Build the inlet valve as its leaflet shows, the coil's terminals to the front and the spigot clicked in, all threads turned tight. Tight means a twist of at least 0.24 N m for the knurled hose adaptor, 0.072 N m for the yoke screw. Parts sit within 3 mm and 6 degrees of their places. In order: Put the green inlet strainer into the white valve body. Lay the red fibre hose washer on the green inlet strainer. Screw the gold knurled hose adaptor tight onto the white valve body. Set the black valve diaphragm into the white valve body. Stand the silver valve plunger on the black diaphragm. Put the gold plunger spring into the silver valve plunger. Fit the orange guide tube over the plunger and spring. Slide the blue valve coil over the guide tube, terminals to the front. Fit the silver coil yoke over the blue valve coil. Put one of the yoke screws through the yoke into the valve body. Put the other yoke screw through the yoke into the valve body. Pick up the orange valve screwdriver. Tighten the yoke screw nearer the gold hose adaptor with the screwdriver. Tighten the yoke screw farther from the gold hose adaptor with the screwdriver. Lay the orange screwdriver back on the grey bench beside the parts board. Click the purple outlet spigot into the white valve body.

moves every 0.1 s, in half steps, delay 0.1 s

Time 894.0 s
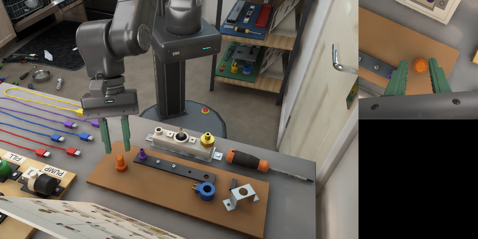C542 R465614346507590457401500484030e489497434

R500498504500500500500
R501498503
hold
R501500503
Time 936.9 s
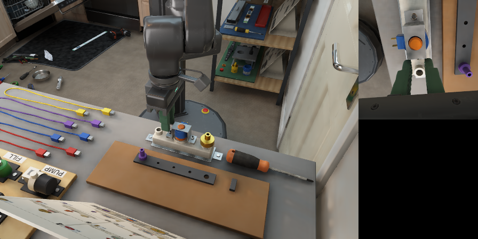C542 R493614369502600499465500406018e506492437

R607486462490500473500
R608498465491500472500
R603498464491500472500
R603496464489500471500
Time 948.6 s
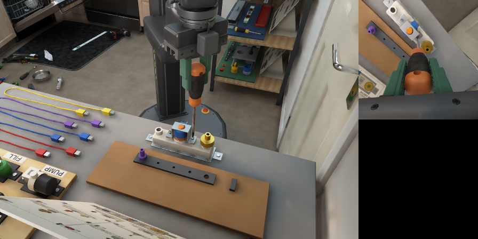C542 R507581364501600499580499560032e512483448

R501498503500402500500
R501498503500402500500
R499498502500402500500
R499498502500402500500
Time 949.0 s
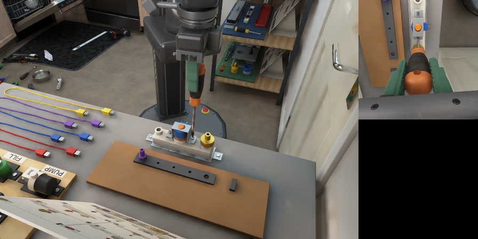C542 R507581364501600500509500600032e512483448

R501498503498402499500
R501498503498402499500
R501496503500402500500
R499498502500402500500
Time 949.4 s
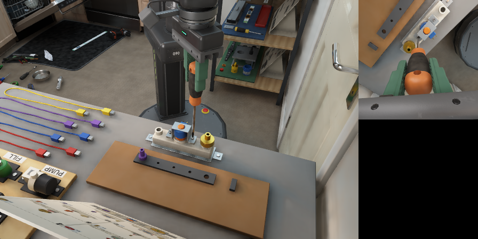C542 R507581364501600501439500580032e512484448

R501498503500402500500
R501498503500402500500
R501498503498408499500
R499498502498442499500
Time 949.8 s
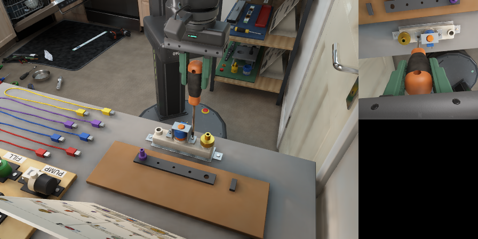C542 R507581364500600501402500520032e512484447

hold
R501498503500496500500
R501498503
hold
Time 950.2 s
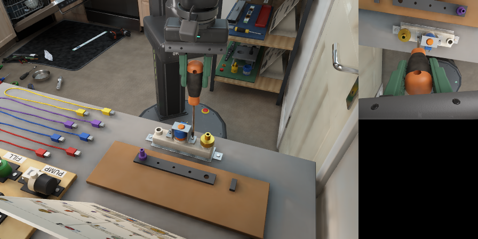C542 R507581364501600501401500510032e512484448

hold
R501502503
R501508503
R501510503
R501508503499508502500
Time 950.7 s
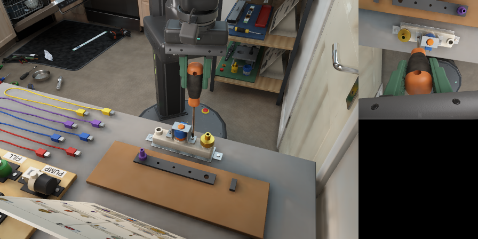C542 R507582364500600501401500510032e512484447

R501506503500546500500
R502506501500588500500
R502506501500608500500
R501506503500610500500
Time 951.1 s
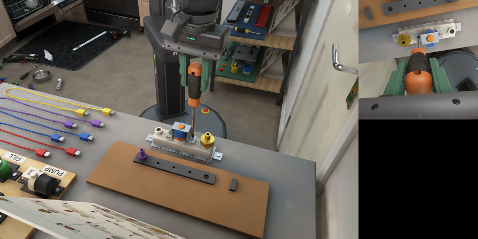C542 R507582364500600501420500560032e512484447

R499508502500612500500
R499508502500612500500
R501508503500612500500
R501508503500612500500
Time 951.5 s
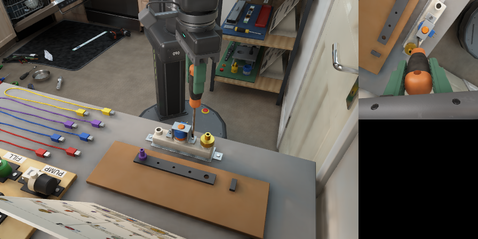C542 R507582364501600500490500600032e512484447

R501508503500612500500
R499506502500610500500
R499506502500610500500
R501506503500612500500
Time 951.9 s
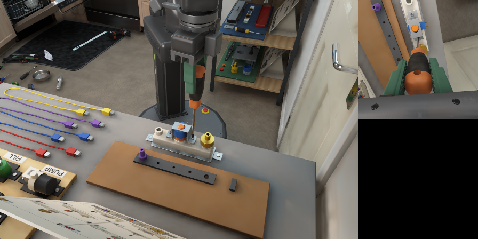C542 R507582364501600500558500581032e512484447

R501506503500612500500
R501506503500612500500
R499506502498612499500
R500506504498610499500
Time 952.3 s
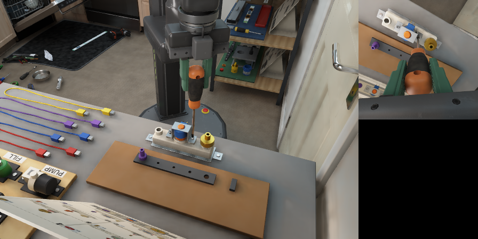C542 R507582363500600499600500501032e512484447

R501506503500610500500
R501506503500612500500
R499506502500612500500
R501506503500612500500
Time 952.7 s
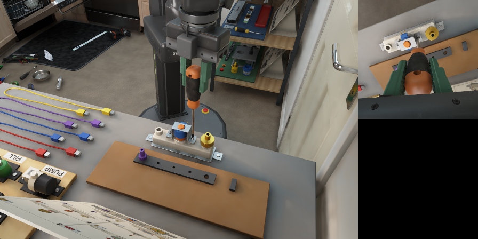C542 R507582364499600500568500427032e513484447

R501506503500612500500
R500506504500610500500
R500506504498610499500
R501506503500612500500
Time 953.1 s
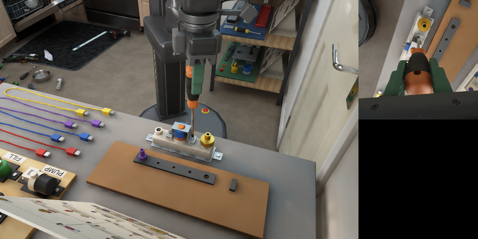C542 R507582364499600500493500400032e513484447

R501506503500612500500
R501506503500610500500
R501506503500610500500
R501506503500604500500
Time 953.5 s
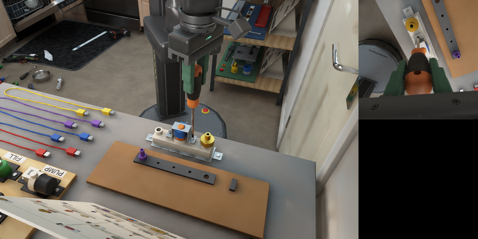C542 R507582364499600501422500438032e513484447

R501506503500566500500
R501506503500524500500
hold
hold
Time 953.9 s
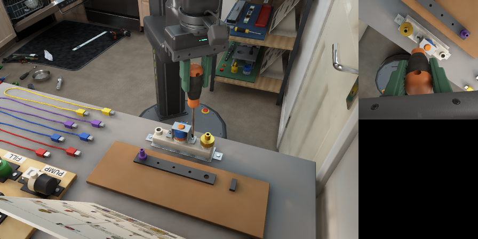C542 R507582364499600501407500463032e513484447

R500498504500484500500
R500490504500464500500
R501490503500432500500
R501492503500404500500
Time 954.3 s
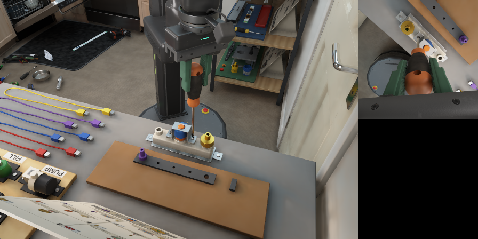C542 R507581364499600501421500438032e513484447

R499496502500392500500
R499498502500390500500
R501498503500390500500
R501498503500390500500
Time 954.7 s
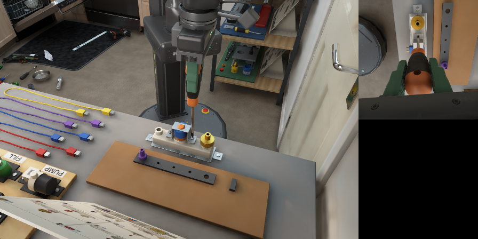C542 R507581364499600500491500400032e513484448

R501498503500388500500
R499498502500388500500
R500498500500390500500
R501498503500390500500
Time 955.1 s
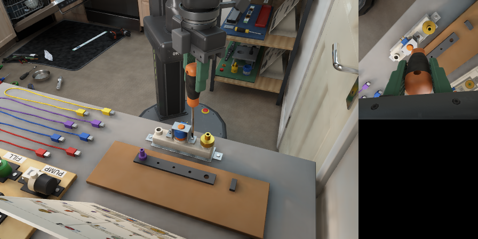C542 R507581364499600499568500427032e513483448

R501498503500388500500
R501498503500388500500
R502498501500390500500
R501498503502390501500
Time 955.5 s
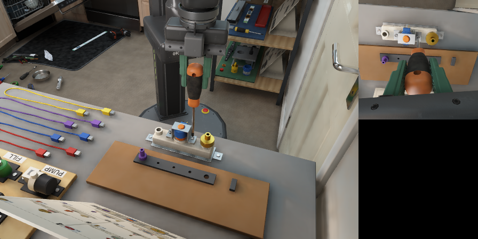C542 R507581364500600499600500501032e512483448

R499498502502390501500
R499498502500388500500
R501498503500388500500
R501498503500390500500
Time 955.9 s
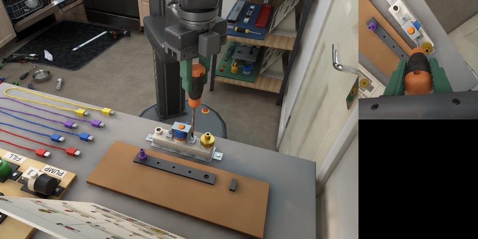C542 R507581364500600500566500575032e512483448

R501498503500390500500
R501498503500388500500
R501498503500388500500
R501500503500398500500
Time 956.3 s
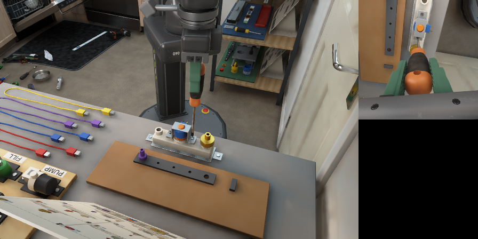C542 R507581364500600500488500599032e512484448

R499506502498436499500
R501512503498484499500
R501508503500542500500
R501506503500588500500
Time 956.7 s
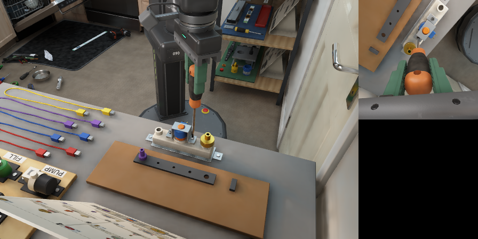C542 R507582364501600500474500597032e512484447

R499506502500608500500
R499506502500612500500
R499506502500614500500
R501506503500614500500
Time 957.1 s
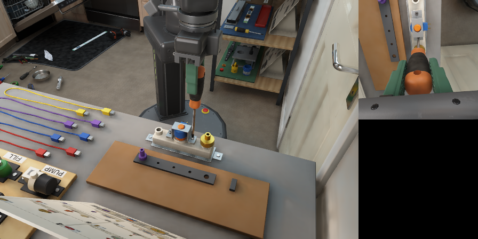C542 R507582364501600500552500585032e512484447

R501506503500614500500
R501506503500614500500
R499506502500612500500
R499506502500612500500
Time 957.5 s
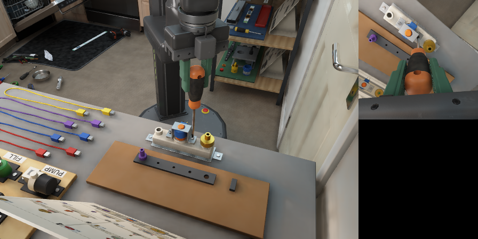C542 R507583363500600499598500518032e512484447

R501506503500614500500
R501506503500614500500
R500506504498614499500
R500506504498614499500
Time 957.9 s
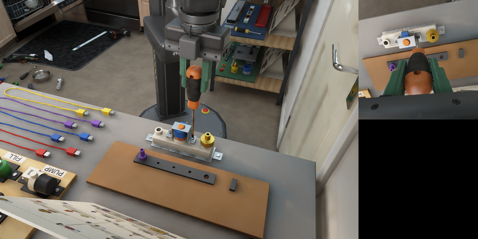C542 R507583364499600499579500439032e513484447

R501506503500612500500
R502506501500612500500
R501506503500614500500
R501506503498614499500
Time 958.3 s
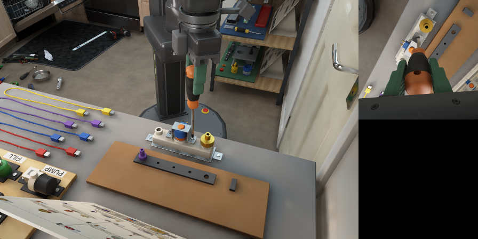C542 R507583364499600500508500400032e513484447

R501506503498612499500
R501506503500612500500
R501506503500614500500
R501506503500606500500
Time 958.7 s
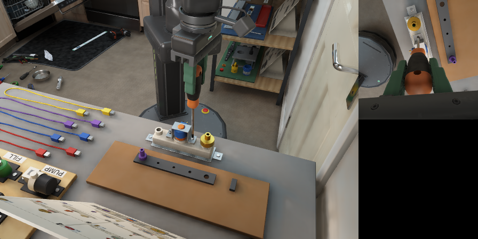C542 R507583364499600501440500420032e513484447

R501506503498568499500
hold
hold
R499506502500502500500
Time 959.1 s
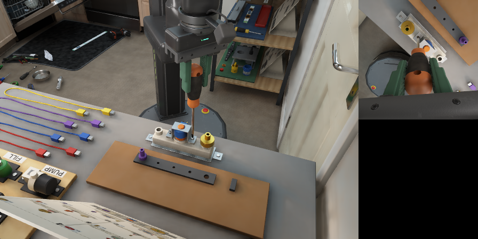C542 R507583364499600501414500450032e513484447

hold
hold
R501498503500484500500
R501490503500464500500
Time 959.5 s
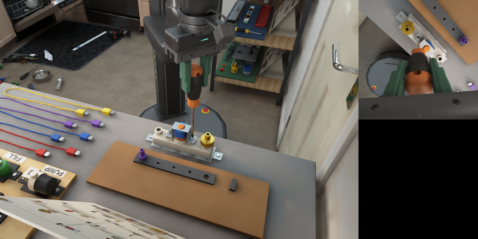C542 R507583364500600501416500446032e512484447

R501490503500432500500
R501492503500404500500
R501496503500392500500
R499498502500390500500
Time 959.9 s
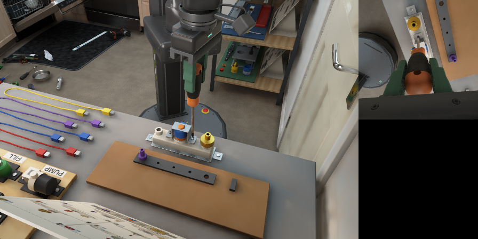C542 R507581364499600501465500406032e513484447

R499498502500390500500
R501498503500390500500
R501498503500388500500
R501498503500388500500
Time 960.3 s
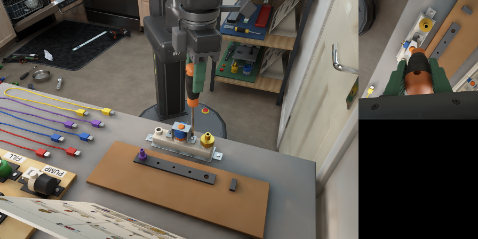C542 R507581364499600500546500411032e513483448

R499498502500390500500
R499498502500390500500
R501498503500390500500
R501498503500388500500
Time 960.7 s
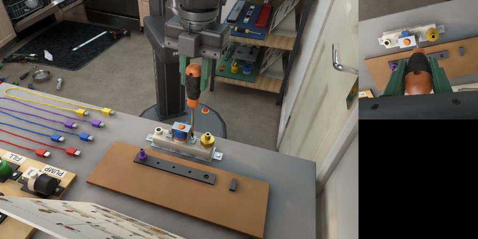C542 R507581364499600499597500474032e512483448

R501498503500388500500
R502498501500390500500
R502498501500390500500
R501498503500388500500
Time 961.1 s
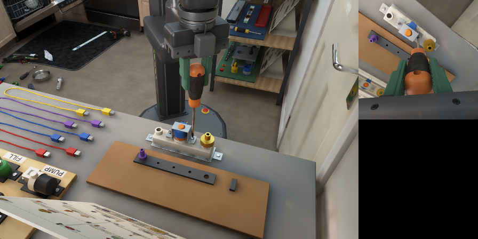C542 R507581363501600499584500554032e512483448

R500498504500388500500
R501498503500390500500
R499498502500390500500
R499498502500388500500
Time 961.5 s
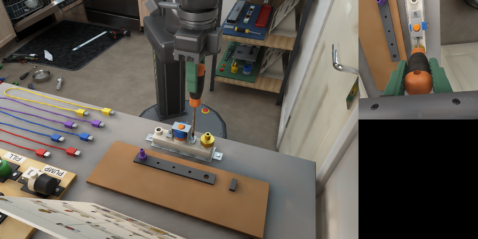C542 R507581364501600500516500599032e512484448

R501498503500388500500
R501500503500398500500
R501506503498436499500
R499512502498484499500
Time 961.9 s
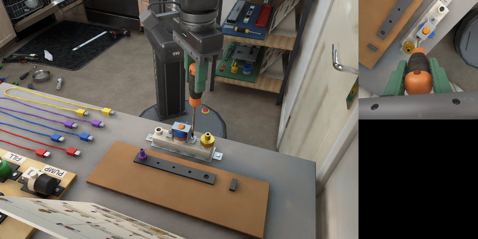C542 R507582364501600501449500586032e512484447

R499508502500542500500
R501506503500588500500
R501506503500608500500
R501506503500612500500
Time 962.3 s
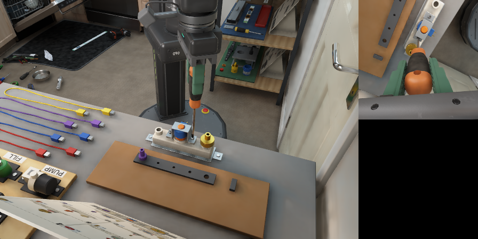C542 R507583364501600500499500600032e512484447

R502506501500614500500
R501506503500614500500
R499506502500614500500
R499506502500614500500
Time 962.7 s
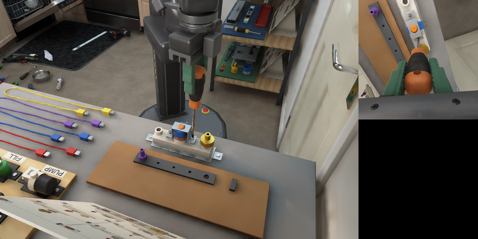C542 R507583364501600499574500568032e512484447

R499506502500612500500
R501506503500612500500
R501506503500614500500
R501506503500614500500
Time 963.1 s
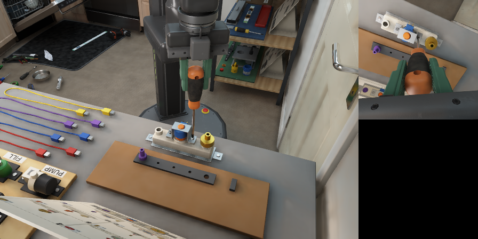C542 R507583363500600499600500491032e512484447

R501506503500614500500
R501506503500612500500
R501506503500612500500
R500506504500614500500
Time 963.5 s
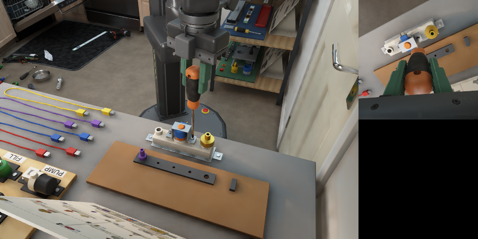C542 R507583363499600500560500420032e513484447

R500506504498614499500
R500506504500614500500
R501506503500612500500
R501506503500612500500
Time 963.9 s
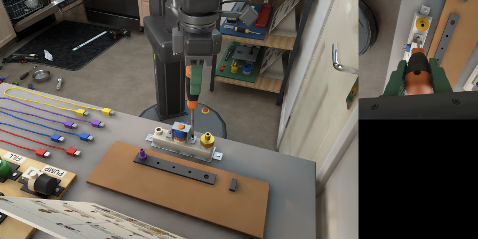C542 R507583364499600500481500402032e513484447

R501506503500614500500
R501506503500606500500
R501506503500566500500
R501506503500526500500
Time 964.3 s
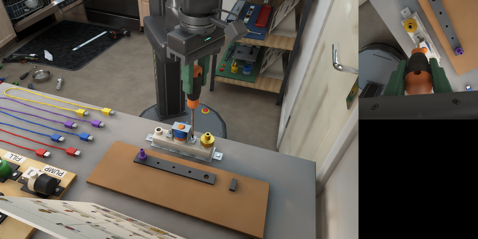C542 R507583364499600501423500436032e513484447

hold
hold
R501498503500484500500
R501490503500464500500
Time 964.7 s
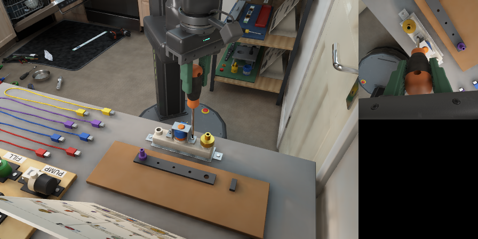C542 R507583364499600501424500435032e513484447

R501490503500432500500
R500492504498404499500
R499496502500392500500
R499498502500390500500
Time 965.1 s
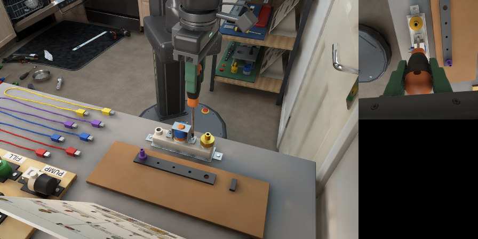C542 R507581364499600500479500402032e513484448

R502500501500390500500
R501498503500390500500
R501496503500388500500
R501498503500388500500
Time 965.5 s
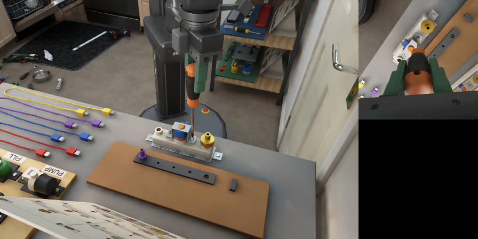C542 R507582364499600499558500419032e513483448

R499498502500390500500
R499498502500390500500
R501498503500388500500
R501498503500388500500
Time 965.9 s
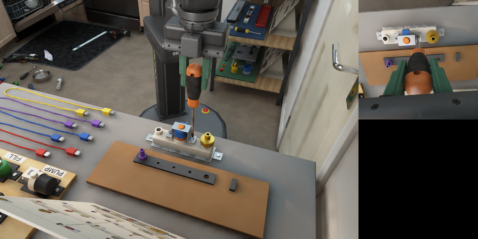C542 R507582364500600499598500478032e512483448

R501498503500390500500
R501498503500390500500
R501498503500388500500
R501498503500388500500
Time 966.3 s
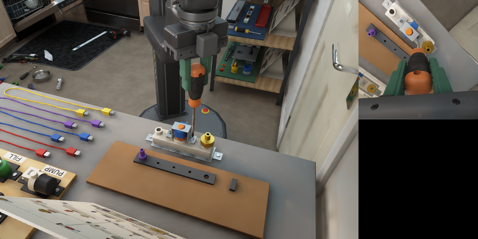C542 R507582364501600499575500566032e512483448

R501498503500390500500
R499498502500390500500
R499498502500390500500
R501498503498388499500
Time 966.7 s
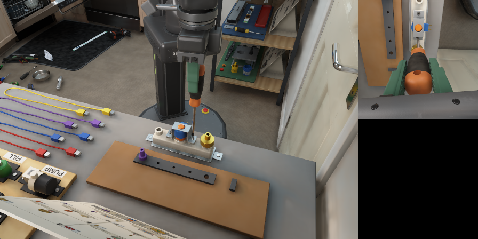C542 R507582364501600501502499600032e512484447

R501498503498388499500
R501500503499396502500
R499506502499436502500
R501512503500486500500
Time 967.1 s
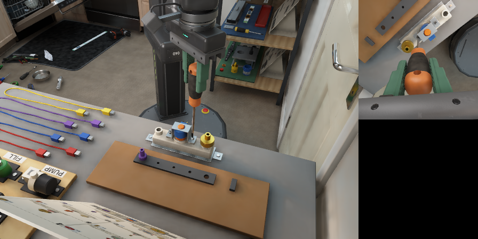C542 R507582364500600501437500578032e512484447

R501508503500542500500
R501506503500588500500
R499506502500608500500
R499506502500612500500
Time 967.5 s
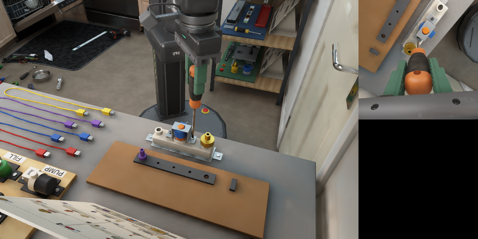C542 R507583364501600500484500599032e512484447

R501506503500614500500
R501506503500614500500
R501506503500612500500
R499506502500612500500
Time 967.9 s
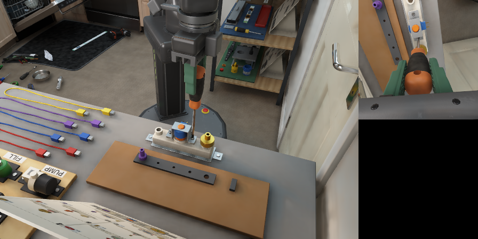C542 R507583364501600499563500578032e512484447

R499506502500614500500
R499506502500614500500
R501506503500614500500
R501506503500614500500
